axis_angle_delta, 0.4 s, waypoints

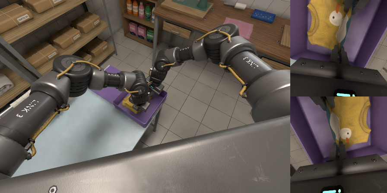R 531 -134 77, 0 19 -98, 74 66 13, 7. L 458 -54 78, 20 -1 -98, -71 -69 -14, 7. Base. Head -12 60. Camera 115 -14 795, 49 -10 -87, -21 -98 0

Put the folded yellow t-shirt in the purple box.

right position: -1.0 -1.0 -1.6; rotation: -0.76 0.63 0.16 1.9; gripper: 0.4
left position: -1.0 -1.0 -1.6; rotation: -0.52 0.83 -0.17 2.1; gripper: 0.6
base: 0.0 0.0 0.0
head: -0.1 -0.1
